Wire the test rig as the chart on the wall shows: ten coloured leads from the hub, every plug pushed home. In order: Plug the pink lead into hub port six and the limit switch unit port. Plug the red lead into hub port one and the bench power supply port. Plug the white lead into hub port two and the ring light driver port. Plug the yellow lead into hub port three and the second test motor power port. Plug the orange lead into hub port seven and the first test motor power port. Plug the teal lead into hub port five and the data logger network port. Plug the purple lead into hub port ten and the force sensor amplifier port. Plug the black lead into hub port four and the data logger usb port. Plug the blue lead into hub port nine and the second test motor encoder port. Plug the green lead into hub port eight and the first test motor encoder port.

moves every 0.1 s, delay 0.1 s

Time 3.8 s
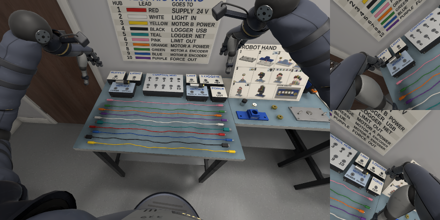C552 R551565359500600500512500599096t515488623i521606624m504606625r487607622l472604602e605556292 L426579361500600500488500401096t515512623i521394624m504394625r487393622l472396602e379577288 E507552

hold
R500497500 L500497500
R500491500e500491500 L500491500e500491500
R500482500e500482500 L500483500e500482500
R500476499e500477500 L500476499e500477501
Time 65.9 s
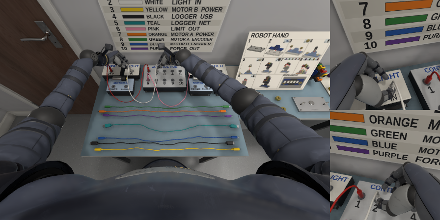C563 R489635394445583505509500600010t514529624i516565626m506543572r490541564l479539558e568592305 L441637395557582505509500400010t515471624i515435626m506457570r490459563l478460558e399596288 E500563

R523483463499499486500m500501502l500500501 L496476470500501513500m500500502l501500501
R528494458499499485500r500499501e535498489 L496486462499501515500m500500502r500501501
R531501457499499485500e534497488 L495497458499501515500m500500502r500501501
R532504458499499485500e531497487 L494502457499501515500
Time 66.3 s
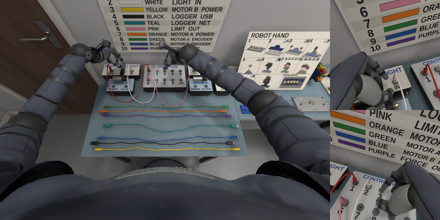C563 R500629378462592504508498600010t515529624i516565626m506544574r490540566l479539559e583591301 L438629381540592505508502400010t515471624i515435626m506457573r490459565l479460559e388594280 E500563

R531505459499499485500e528498486 L494504457499501515500l500501500
R531505458499499485500e526497486 L494505457499501515500
R531505458499499485500e525496486 L494505457499501515500
R532505458499499484500 L494505457499501515500
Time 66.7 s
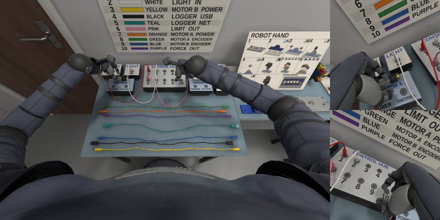C563 R515631360483598504507497600010t515529624i516565626m506544574r490540566l479539560e595590295 L435631363518598504507503400010t515471624i515436626m506457574r490460566l478461560e380592269 E500563

R532506458498499484500 L494505457499501516500
R531506458498499485500 L494506457499501516500
R531506458499499485500 L494506457499501515500
R532506459499499484500e518495486 L494506457498501515500
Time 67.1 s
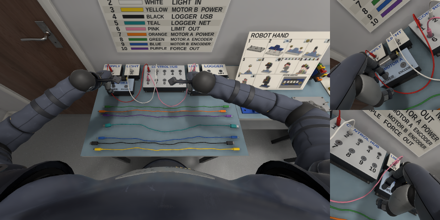C563 R529633343505600503505496600010t515529624i516565626m506544574r490540566l479539560e604589288 L431633344496600504505504400010t515471624i515436626m506457574r490460566l478461560e375590261 E500563

R532506458499499484500e517495486 L494506457498501516500
R532506459499500484500e515496486 L494506457499500516500
R532506458498500485500 L493506457499500516500
R532507458498499485500 L493507457499501515500
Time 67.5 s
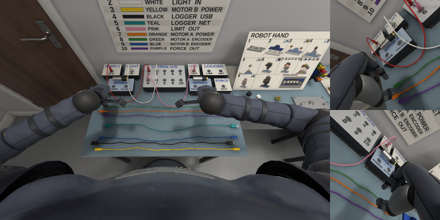C563 R544635325527596503503496600010t515529624i516565626m506544574r490540566l479539560e611587281 L428635326473596503504505400010t515471624i515436626m506457574r490460566l478461560e373589255 E500563

R531508458499499484500 L494508457498501515500e499503490
R531509458499499484500 L494509457498501516500e502506491
R531511459499500485500 L493511458499500516500e504509488
R531512460499500485500 L494513458499500516500
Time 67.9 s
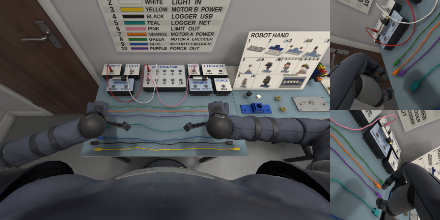C563 R560638305550587503501496600010t515529624i516565626m506544574r490540566l479539560e616587273 L424638305450586503502504400010t515471624i515436626m506457574r490460566l478461560e373591250 E500563

R530513461499500485500e508506474 L494513460499501515500
R527513465499499486500e508512460 L495512464499501514500
R524512469499499488500e507512455 L495512468499500512500
R521510473500500490500e506506463 L496511473499500509500e506510483
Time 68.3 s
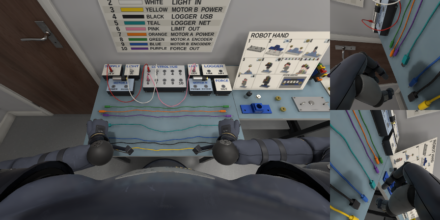C563 R571643291564577502500497600010t515529624i516565626m506544574r490540566l479539560e620590258 L421642291435576503500503400010t515471624i515436626m506457574r490460566l478461560e376595244 E500563

R518508478500500493500e506500473 L496509477500500506500e505507478
R514506482500500496500e507495480 L496507481500500503500e502503478
R511505486e506493487 L497504487e501500482
L499502493
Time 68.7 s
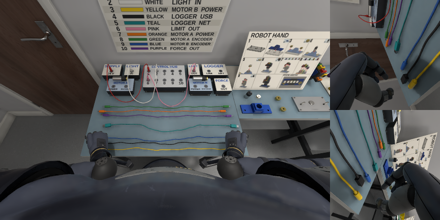C563 R579646282571571503499497600010t515529624i516565626m506544574r490540566l479539560e622589249 L419646281429571502500503400010t515471624i515436626m506457574r490460566l478461560e377597235 E500563

hold
R500500501
R500500500
R503504499500500502500 L500504500500500502500
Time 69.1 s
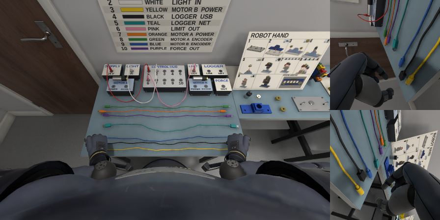C563 R580646281571570503499497600010t515529624i516565626m506544574r490540566l479539560e623589248 L419646280429571502500503400010t515471624i515436626m506457574r490460566l478461560e377597234 E500563

R511515499500500506500 L501512500500499506500e511513493
R516525500500500509500 L501519501500499509500e518519487
R513530500500500511500 L501522500500499511500e521521486
R504527499500500510500 L501522500500499510500e520518488
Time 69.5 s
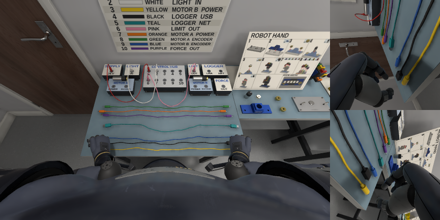C563 R584654281564577503500497600010t515529624i516565626m506544574r490540566l479539560e627582246 L419652281423564501501503400010t515471624i515436626m506457574r490460566l478461560e383604230 E500563

R491516500500500507500 L500519500500499506500e515512490
R482506500 L499515500e509506491
R481501500 L499512500e506504492
R486500500500500498500 L500509500500500500500e505503493
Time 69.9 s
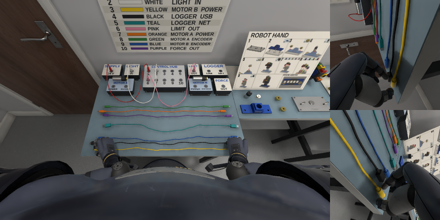C563 R580660281557582502500497600010t515529624i515565626m506544574r490540566l479539560e624587246 L419659281418557500502503400010t515471624i515436626m506457574r490460566l478461560e388607226 E500563

R495500500500500493500i499499499 L501506500e505502493
R502501500500500488500 L501504500e504501493
R504503500500500484500 Lt501500501
R503504500500500483500i500501500
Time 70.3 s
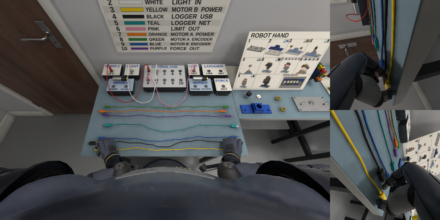C563 R578660281567574503500497600010t515529624i515564625m506544574r490540566l479539560e619594248 L419661281418557500502503400010t514472624i515436626m506457574r490460566l478461560e390608224 E500563

R501505500500501483500e482523498 Lt502499501
R500504500500501486500e484519494
Re491510496 Lt503499500
R500501500 Li500499499
